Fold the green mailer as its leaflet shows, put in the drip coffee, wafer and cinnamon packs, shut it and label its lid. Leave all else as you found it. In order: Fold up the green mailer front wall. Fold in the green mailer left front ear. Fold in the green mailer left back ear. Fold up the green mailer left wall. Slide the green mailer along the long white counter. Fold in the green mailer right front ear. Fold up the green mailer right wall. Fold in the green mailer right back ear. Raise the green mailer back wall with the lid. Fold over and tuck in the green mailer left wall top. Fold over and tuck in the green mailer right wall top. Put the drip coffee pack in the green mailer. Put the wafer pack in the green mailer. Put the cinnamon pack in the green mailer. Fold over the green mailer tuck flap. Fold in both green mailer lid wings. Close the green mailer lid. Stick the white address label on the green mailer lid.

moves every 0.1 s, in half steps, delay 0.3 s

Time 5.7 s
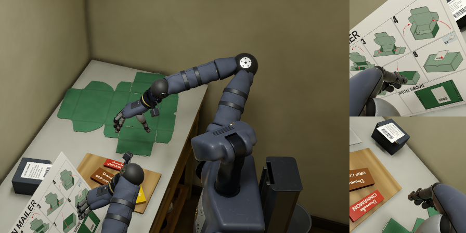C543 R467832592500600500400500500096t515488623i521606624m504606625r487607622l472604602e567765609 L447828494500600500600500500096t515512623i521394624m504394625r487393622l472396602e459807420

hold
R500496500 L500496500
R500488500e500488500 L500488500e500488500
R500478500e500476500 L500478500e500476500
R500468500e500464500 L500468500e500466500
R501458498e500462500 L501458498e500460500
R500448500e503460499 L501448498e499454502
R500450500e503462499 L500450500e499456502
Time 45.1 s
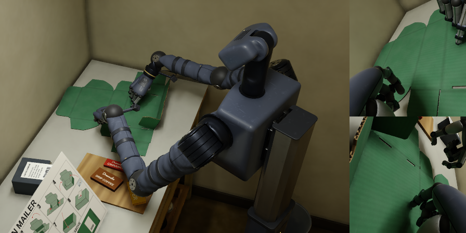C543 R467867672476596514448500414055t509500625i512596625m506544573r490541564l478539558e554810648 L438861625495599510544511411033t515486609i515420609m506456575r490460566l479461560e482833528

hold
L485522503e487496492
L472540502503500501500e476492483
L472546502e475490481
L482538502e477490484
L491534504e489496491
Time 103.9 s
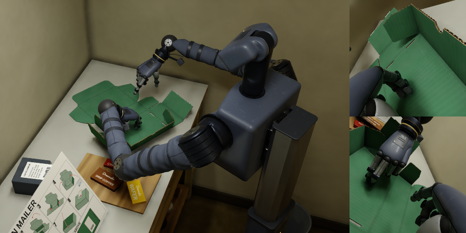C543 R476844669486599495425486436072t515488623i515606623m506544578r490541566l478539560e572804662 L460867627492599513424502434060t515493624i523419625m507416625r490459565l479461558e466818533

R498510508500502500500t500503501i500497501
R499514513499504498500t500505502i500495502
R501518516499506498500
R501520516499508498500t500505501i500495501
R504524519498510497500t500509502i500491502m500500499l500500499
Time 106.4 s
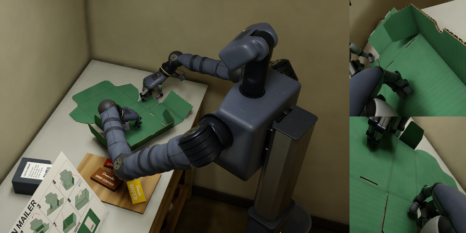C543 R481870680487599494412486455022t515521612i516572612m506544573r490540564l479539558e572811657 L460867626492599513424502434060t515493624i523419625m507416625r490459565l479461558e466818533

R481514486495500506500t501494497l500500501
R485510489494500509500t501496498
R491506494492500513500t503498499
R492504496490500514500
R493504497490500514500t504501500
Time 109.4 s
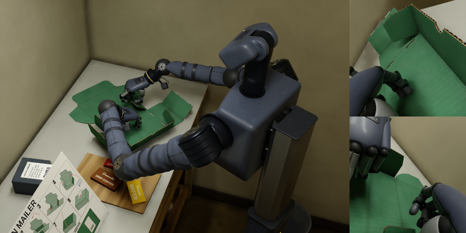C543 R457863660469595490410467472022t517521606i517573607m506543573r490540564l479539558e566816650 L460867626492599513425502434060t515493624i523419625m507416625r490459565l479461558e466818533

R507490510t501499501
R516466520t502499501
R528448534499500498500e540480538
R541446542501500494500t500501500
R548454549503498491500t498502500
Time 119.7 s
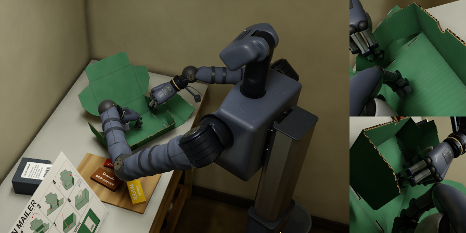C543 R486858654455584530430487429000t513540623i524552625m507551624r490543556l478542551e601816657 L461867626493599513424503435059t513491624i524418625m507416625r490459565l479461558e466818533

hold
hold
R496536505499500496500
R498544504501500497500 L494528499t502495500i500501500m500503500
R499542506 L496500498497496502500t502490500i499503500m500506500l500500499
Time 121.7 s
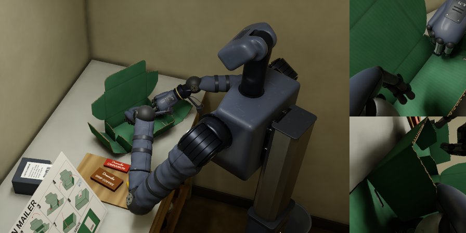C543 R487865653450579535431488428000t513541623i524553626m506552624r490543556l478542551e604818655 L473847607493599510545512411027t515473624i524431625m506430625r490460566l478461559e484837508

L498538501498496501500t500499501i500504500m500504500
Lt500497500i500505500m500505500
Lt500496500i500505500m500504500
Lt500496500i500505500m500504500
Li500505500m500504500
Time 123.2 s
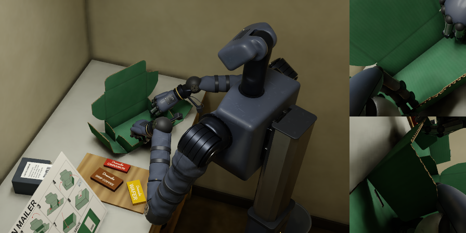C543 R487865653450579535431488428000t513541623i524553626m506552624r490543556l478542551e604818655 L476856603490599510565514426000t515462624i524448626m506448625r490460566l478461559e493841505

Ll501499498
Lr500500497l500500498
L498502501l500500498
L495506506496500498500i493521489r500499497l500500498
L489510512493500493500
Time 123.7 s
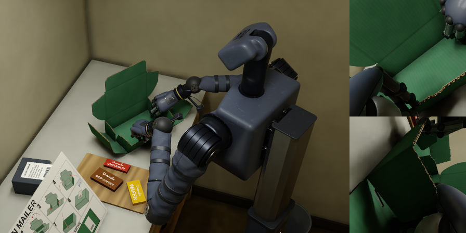C543 R487865653450579535431488428000t513541623i525553626m506552624r490543556l478542551e604818655 L476856603490599511565515426000t515461624i525448626m505448624r490460561l479460555e493841505

L484510519489500491500m500514492r500499498l500499498
L479512522485500489500
L477512523484500487500
R502516499498500497500 L480514521485500489500m498513492r500499499l500499499
R501518497506502501500 L487514513490500492500
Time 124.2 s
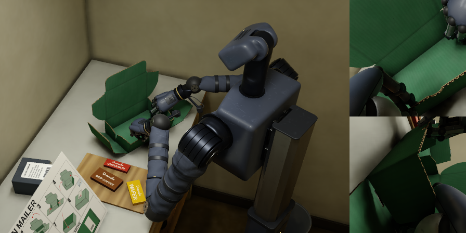C543 R487865653450579536431489428000t513541623i525553626m506552624r490543556l478542551e604818655 L474856606495600506566508425000t515460624i523449625m506449624r490459557l478459552e491840511

R502520496515504504500
R502522496519506506500 Li495519490m497514491r500499499
R502522496519506506500
R504524495519506506500 L498506501501500502500
R504524495519504506500 L500498500502500503500t504471486i496515493m497511494
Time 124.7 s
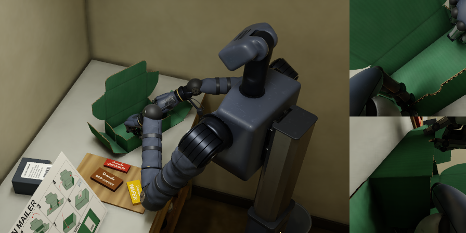C543 R487865653447573543430491429000t513541623i525553626m506552624r490543556l478542551e606822651 L472855608502600499566498425000t515460624i523449625m507449624r490458556l478458551e489839517

R503524498512502504500t507534481 L500496500t501490497i499506498m499504498
R506526498 L500496500t500501500i499500500m501500500
Lt500502500i498499499m503499499
L498496501t499500500i499501499m501501499
L498494501t500501499i499500499m501500499
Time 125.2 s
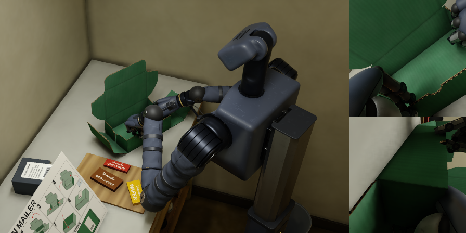C543 R487865653444564553428495431000t514541623i525553626m506552625r490543556l478542551e608826646 L472855608500600500566500425000t515461624i525448626m506447625r490457556l478458551e489839516

L501492502t500506500i500493500m501494500r500501501l500500501
L501480502t500510500i501487500m501489500r500502504l500502504
L498460501501502502500t500505500i500493500m499493501r500501503l500501503
L491432497503504501500t500507500i500492500m498492501r500501506l501502505
L479414490503510501500t500503500i500497500m498496501l501500503
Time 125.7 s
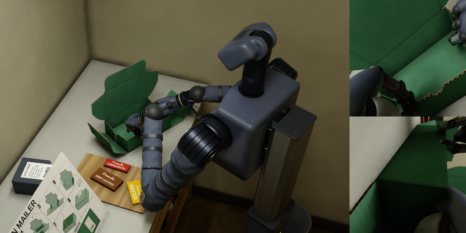C543 R487865653445565553428495431000t513541623i525553626m506552625r490543556l478542551e608826646 L472853608500600500566500425008t515466624i523443625m508443624r490458556l478458551e489839517

L452430472508526502500t500505500i500494500m499494500l500500503
L422462454513544505500i500497500r500500502l500500502
L406484441516552506500t500504500i500496500m500495500r500500502
L402490439518554505500t500504500i500497500r500500502
L402494441519554504500t500504500i500496500m500496500r500500502l501500501
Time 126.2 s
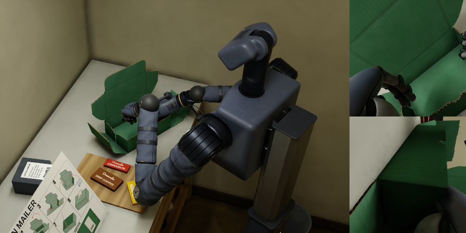C543 R487865653445565553428495431000t513541623i525553626m506552625r490543556l478542551e608826646 L467837605499600504558504419026t515474624i524433625m507433625r490460563l478460557e482835517

L403494443521552505500t500504500i500496500m500497500
L411496447518546505500t500504500i500496500m500496500l500501501
L425496457515538504500l500501501
L456496479509524503500
L487500495
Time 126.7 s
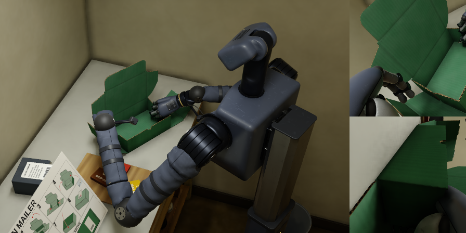C543 R487865653445565553428495431000t513541623i525553626m506552625r490543556l478542551e608826646 L442833590499598521512521403038t515479624i524427625m507427625r490460566l479460559e469824489

hold
hold
hold
hold
L501500502
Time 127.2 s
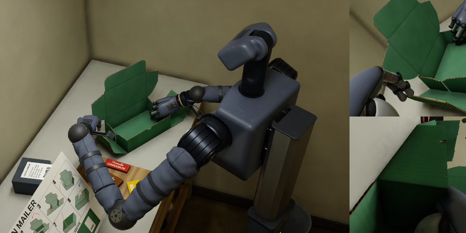C543 R487865653445565553428495431000t513541623i525553626m506552625r490543556l478542551e608826646 L432832584501596528493528404043t515482624i524424625m507424625r490460566l479461560e466820485

L503500501
hold
hold
L494536502500490500500
L491574504502480499500
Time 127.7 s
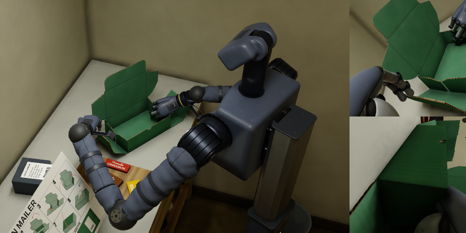C543 R487865653445565553428495431000t513541623i525553626m506552625r490543556l478542551e608826646 L432832583501596528494528404043t515482624i524424625m507424625r490460566l479461560e466820485

L495598513506482498500
L503602522514488500500t500501500i500499500e557548509
L516580530524498503500
L528548537533510502500t500503500i500497500m500497500
L534520540540518499500
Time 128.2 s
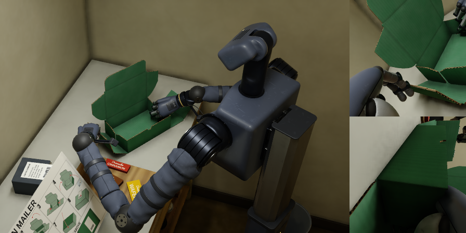C543 R487865653445565553428495431000t513541623i525553626m506552625r490543556l478542551e608826646 L431845585499595530504530405043t515482624i524424625m507424625r490460566l479461560e472825484

L537504540544522497500
L537496543541532496500
L535494544535544495500
L528490544525556495500
L521488541511566498500
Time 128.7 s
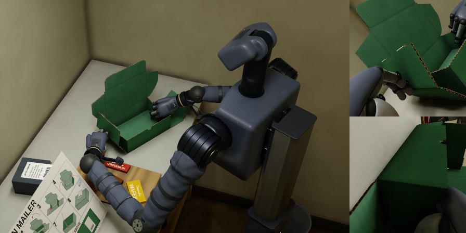C543 R487865653445565553428495431000t513541623i525553626m506552625r490543556l478542551e608826646 L440856596507579561494561421048t514485624i523422625m507421625r490460566l479461560e486836493

L519488538498572504500i501496500
L522490539487568509500t500501500i502490501
L530490540471548522500i502487502m500497501
L537494543458526538500t501500500i502486502m500496502
L538504537451510548500i502484502m499493503
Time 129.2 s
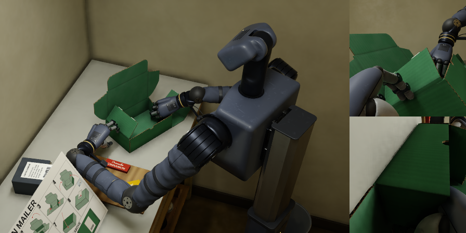C543 R487865653445564554428496431000t513540623i525553626m506551625r490543556l478542551e609826646 L447853604540569561461572443044t515485624i523430624m507423624r490460566l479461560e473830513

L531512535450502554500t500496500i501489502m500495503
L526530528450498554500i501486503m500493504
R498524487498498497500 L520544522452498550500t500496500i501489503m500494504
L509554513464498536500t500496500i501491503m500495503l500500499
L499562506476498521500t500496500i501490504m500493504l500499500
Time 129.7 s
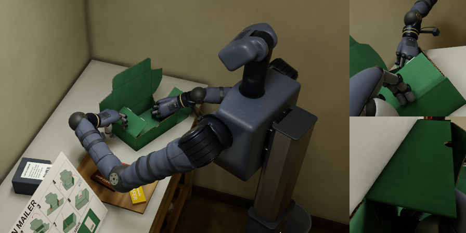C543 R488865654444561556427496431000t514539623i524553626m506549624r490543556l478542551e609827645 L452850610523595522429532437037t515485624i523434623m506431622r490460566l479461560e463819522

L489564498t500496500i501489505m501492505
L483564492t501491499i501491506m501494505r500500498l500500499
L479566490494498499500t501481496i501495505m500499504r500500497l500500497
L477566487496496498500t503471490i500500503m500504502l501500497
R494524487 L475564485494496499500t502476491i500499503m500505503r500500497l501499497
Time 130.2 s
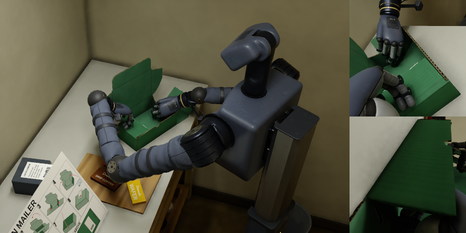C543 R488865655444561556427496432000t514539623i524553626m506549624r490543556l478542551e609827645 L455850612497600500425498434021t515478624i522444619m506440619r490460566l479461560e460814527

L478560486494498499500t501489496i501493506m500500505r500500497
L478560486494496499500t501495499i501491507m500498507l500500498
L480560489494496499500t501499501i502489508m500495508r500500497l500500498
L483560492t500502501i502486508m501493508r499499498
Lt500500501i502486508r499499500l500500501
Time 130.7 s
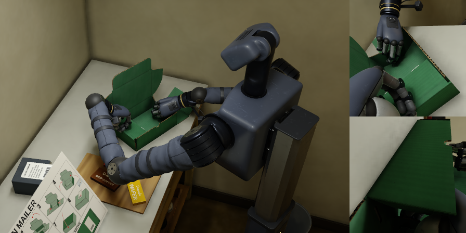C543 R488865654444561556427496432000t514539623i524553626m506549624r490543556l478542551e609827645 L454851611500600503425502434000t515462621i521454616m506448616r491460561l479460555e460816525

L486558497493498497500m501492508r500499502
L490556500r500500502l500500502
L493554500t501494499i503485509m501490510
L494554499t501492498m501490510
Lt501490497i503485508m501491509
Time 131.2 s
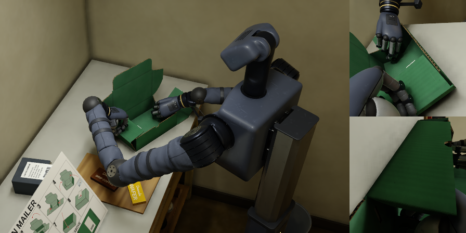C543 R488865654444561556427496432000t514539623i524553626m506549624r490543556l478542551e609827645 L452853609501600503426503433000t515468624i520459615m505454614r490459561l478460555e460816524

Lt501488497i503486508m501491509
R494522492
L497554499493498497500t502486496i502487508m501492508r500500499l501500499
Lt502484496m501493508
Lt502483495i502488508
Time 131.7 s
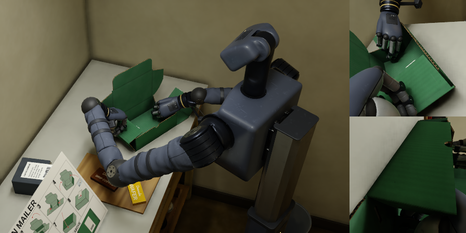C543 R488865654444561556427496432000t514539623i524553626m506549624r490543556l478542551e609827644 L451853609500600504426503433000t515468624i520460616m505455615r490459562l478460556e460816524

Lt502482494i502488507m501494507r500499499l500500499
L499552503t502480494i502489507
Lt502478493m500495507r500499499
R495522493 L499550503t503477492i502490506r500500499
R501522497 L497540499t503475491i502491506m500496506l500500499
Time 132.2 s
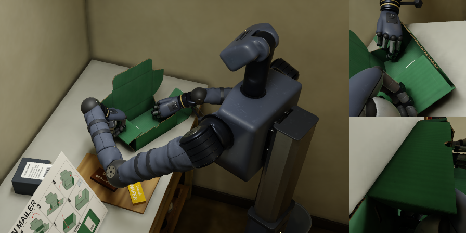C543 R488865654444561556427497432000t514539623i524553626m506549624r490543556l478542551e609827644 L451853609500600504426503433000t515469624i520461616m505456615r490459560l479460554e460816524

R506524501499494498500 L497530499
R509522506 Lt503474491i502493505m500496505r500499499l500499499
R514522510499494498500 Lt502480494i502491506m501494506
R515524511499494498500 L505528504t502486496i502489506m501492506l501500500
R517524515 Lt501490498i503488507m501490507r500501501l501501501
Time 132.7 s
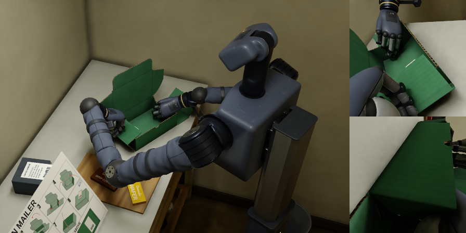C543 R489865654444561555428496431000t514539623i525553626m506549624r490543556l478542551e610826645 L450853608501600503426502433000t514467624i520460617m505457617r490459559l478460554e460815523

R516524513500494500500 Lm501491507r500501502l501501502
R516524513 Lr500501503l500501502
R512524511 Li502490505l500500502
Lt501489497m501493505
R502524503503496501500 Lt501488497i502491505
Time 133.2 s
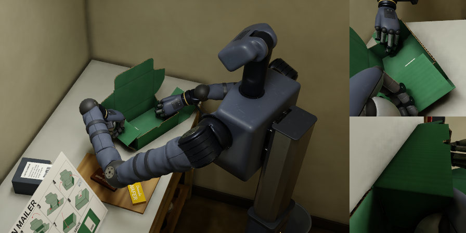C543 R492865656443563553430496429000t514540623i525553626m506550625r490543556l478542551e613821650 L450854608501600502426502433000t514467625i521459619m505457618r490459560l479460555e460816523

Lt502487496i502492504m501493505
Lt502486496i502493504m501494505
R505524504 Lt501489497i502492505m501493506
Lt501490497i502491505e518518509
L506518508t501489497e532530519
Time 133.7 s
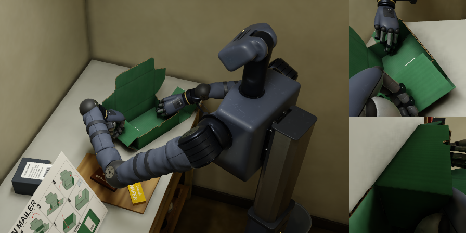C543 R493865657443563552430497428000t514540623i525553626m506550625r490543556l478542551e614819652 L450854608501600502426502433000t514466625i521459619m505458618r490459562l479460556e460816523

Lt501487497i502492504m501493505e539534524
Lt502486496e540532526
Lt502485496i502493504m501494505e541530528
Lt501488496i502491504m501493505e537524526
hold
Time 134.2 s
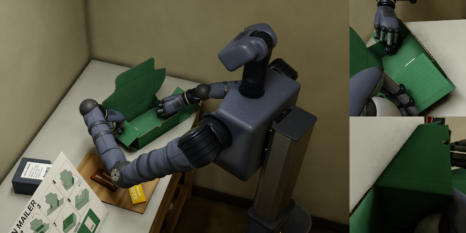C543 R493865657443563552430497428000t514540623i525553626m506550625r490543556l478542551e614820651 L450854608501600502426502433000t514467625i521460620m505458619r490459562l479460556e466821528

hold
Lt501487497
Lr500500501
hold
L503516505499498498500t501488497l500500501
L499508496504496495500t501490497i503489505m501490506r500501501
L498502487504494492500t501494498i503487505m501488506r500500502l500501502
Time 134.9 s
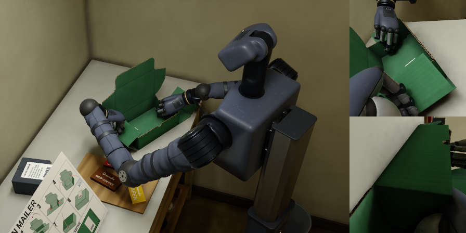C543 R493865657443563552430497428000t514540623i525553626m506550625r490543556l478542551e614820651 L450854608501600502426502433000t514467625i521459619m505459619r490459562l479460556e470824531

L496496483506494491500t500496499i503487505m501488505l501501503
L495492482506494491500t500498500i502489504m501489505r500500502l500500502
L491492480506494491500i502491503m501491504l500500501
L489492481509494489500t500507500i501487502m500486502
R502524503 L487492485513496487500i500492500
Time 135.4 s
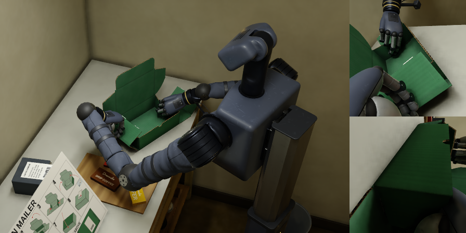C543 R493865657443563552431496428000t514540623i525553626m506550625r490543556l478542551e614819652 L449852604507599508429510431000t515462624i523447624m506447624r490459565l479461559e471826527

L484496487514498485500i499496500m500496500
L483500490518498483500i500500499m500501499
L484500491518498480500i500501500m500503499
L483500490518500480500
L485502489519500482500t500504500i500497500m500497500
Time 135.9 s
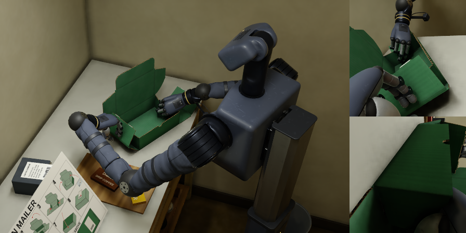C543 R493865657442563552431496428000t514540623i525553626m506550625r490543556l478542551e614819652 L447850600519596521433528431017t515468624i524437626m506436626r490459565l478461559e471827522

L486502490519500482500
L488502493518500480500t500506500i500494500m500494500
L491504497515500483500
L494506499513500487500t500505500i500495500m500495500
L496504501514500488500
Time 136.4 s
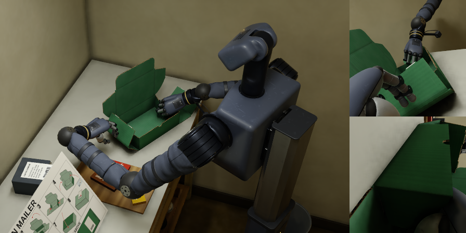C543 R493865657442563552431496428000t514540623i525553626m506550625r490543556l478542551e614819652 L444849597534587536440550438023t515472624i524435625m506434625r490459565l478461559e472828521

L496506501513500487500t500505500i500495500m500495500
L496506501511500488500t500504500
L496506501511500488500t500506500i500495500m500495500
L496506501513500487500
L496506501513500487500t501505500i500495500m500495500
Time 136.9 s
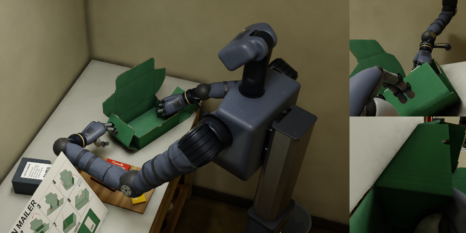C543 R493865657442563552431496428000t514540623i525553626m506550625r490543556l478542551e614819652 L444849597545575548448566446038t515479624i524426626m506426625r490459565l478461559e472827523

L496506501514500488500t501504500i500496500
L496506501512500489500t500505500i500495500m500495500
L496504501509500489500t500504500i500496500
L497504502506502491500
L498504504504500495500
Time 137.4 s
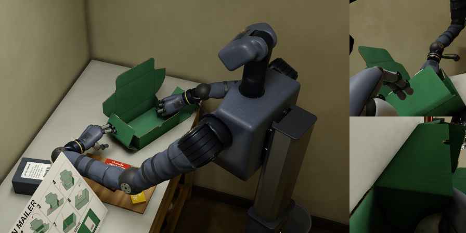C543 R493865657442563552431496428000t514540623i525553626m506550625r490543556l478542551e614819652 L443850596553563557456578455052t515486624i524420626m507420625r490459565l478461559e471826525

hold
L498502501500500500500
hold
L503504508502500499500t500501500m500499500
L515508519505498494500
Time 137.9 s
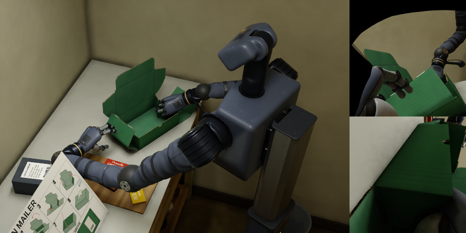C543 R493865657442563552431496428000t514540623i525553626m506550625r490543556l478542551e614819652 L443850596556558559459581458056t515489624i524417626m507418625r490459565l478461559e470825526

L526510528511496488500e517514500
L531510532513494487500e518516498
L530508530510494490500t500499500m500501500e519514496
R504524502 L530506530507496495500e517514496
L526502528500498500500e512512489
L524498527488500508500e506512481
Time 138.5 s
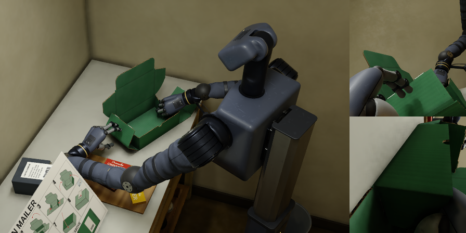C543 R493865657442563552431496428000t514540623i525553626m506550625r490543556l478542551e614819652 L449851602558549565467587464058t515490624i524417626m507417625r490459565l478461559e474828526

L524492527481502515500t500501500m500499500e500508476
L524490527478504520500
L524492527477506523500
L522496529479506522500
L520498530479506519500
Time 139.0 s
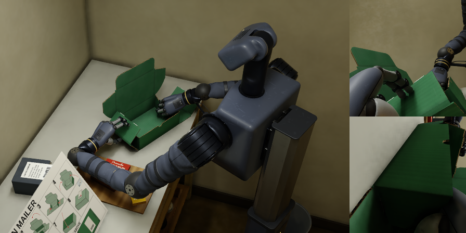C543 R493865657442563552431496428000t514540623i525553626m506550625r490543556l478542551e614819652 L456850608555555562463583459057t515489624i524417626m507418625r490459565l478461559e476830523

L519500528481506518500t500499500
L519500524486506515500t500498500
L510502515493502507500
Lt499495500
Lt499495500i500501500m500501500
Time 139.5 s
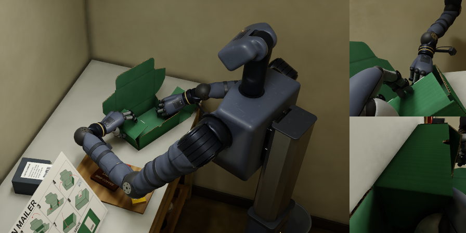C543 R493865657442563552431496428000t514540623i525553626m506550625r490543556l478542551e614819652 L462850614545578544444563446061t516493624i524417626m507417625r490459565l478461559e473828524

Lt499491500i500503500m500504500r500500499l501500499
L503506508495500503500i500504500r500500498l501500498
L505510511484500516500r500500497
L508512512473502528500l500499498
L509514513464500537500
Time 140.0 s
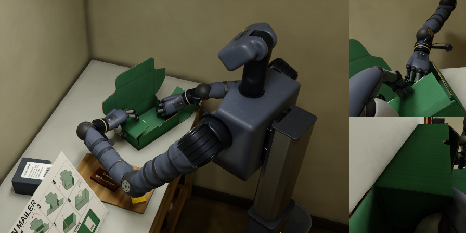C543 R493865657442563552431496428000t514540623i525553626m506550625r490543556l478542551e614819652 L462850615543580542443560444060t516493624i524418626m507417625r490459565l479461559e473828524

L509518513459500543500t500492500i500503500m500504500
L506520513457500544500t500492500i499504500
L504520509461500539500t500491499i499504499m500505499
L499520506472500529500t500491499i500505499m500505499
L496518501484500519500t500491499i500505499m500506499
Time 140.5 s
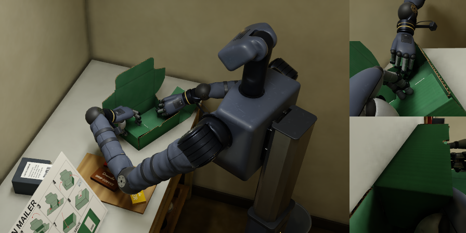C543 R493865657442563552431496428000t514540623i525553626m506550625r490543556l478542551e614819652 L464854616515598515430521432049t515486624i524422626m507421625r491459562l479460557e468823527

L493512497t500490499i500505500r499500499l500500499
L492508496501500497500t500490499i500505500m499506499
L492508496504500495500t501490498i500506499m499506499
L492510496504500495500t501490498i499508499m500507499r500499499
L493508497504500495500t501490498i499508499m500507499l500500499
